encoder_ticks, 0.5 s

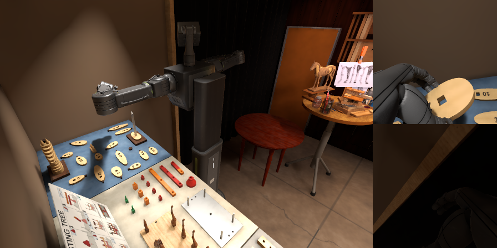R joints 51 105 -64 126 80 -39 18, 402 -398 233, 0 0 -100, 98 20 0, 65, tips 12 0 104, 20 78 105, 6 78 106, -8 34 56, -18 33 50. L joints 82 94 -89 125 61 -55 67, 450 384 242, 8 -22 -97, -92 -39 1, 49, tips 13 -9 105, 20 -71 106, 5 -70 105, -9 -35 47, -18 -35 43. Torso joints 830. Base. Camera -743 819 789, 61 -61 -51, -71 -70 -2
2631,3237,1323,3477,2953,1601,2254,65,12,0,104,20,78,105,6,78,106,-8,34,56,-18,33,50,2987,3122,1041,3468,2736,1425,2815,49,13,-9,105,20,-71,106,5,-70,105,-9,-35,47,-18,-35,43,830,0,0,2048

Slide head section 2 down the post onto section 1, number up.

2631,3236,1324,3476,2952,1599,2255,65,12,0,104,20,78,105,6,78,106,-8,34,56,-17,33,50,2973,3137,1070,3430,3291,1463,1917,34,13,-19,104,19,-65,106,5,-65,104,-9,-35,47,-18,-34,43,830,0,0,2048
